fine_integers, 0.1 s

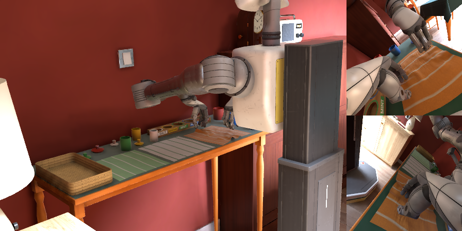R 452 -282 49, 0 -1 -100, 0 100 -1, 30, tips 15 28 134, 25 74 136, 6 74 135, -12 75 132. L 586 -174 50, 0 1 -100, 0 100 1, 30, tips 15 -27 134, 24 -74 136, 6 -73 136, -11 -74 131. Base. Camera -802 1226 596, 73 -64 -24, -67 -74 -4
45217,-28199,4866,27,31371,-134,2969,1484,2784,13399,2453,7387,13554,631,7358,13515,-1157,7467,13155,58567,-17415,5030,-45,-31369,-120,3016,1473,-2736,13432,2439,-7396,13552,647,-7346,13563,-1119,-7379,13128,0,0,0

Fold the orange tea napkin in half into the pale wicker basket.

44829,-25877,4360,-112,31381,-118,2953,1448,2774,13398,2462,7327,13477,627,7330,13511,-1160,7474,13152,58825,-19725,4514,-33,-31420,-99,2981,1503,-2741,13477,2418,-7356,13554,646,-7399,13559,-1117,-7302,13125,9,-18,-7
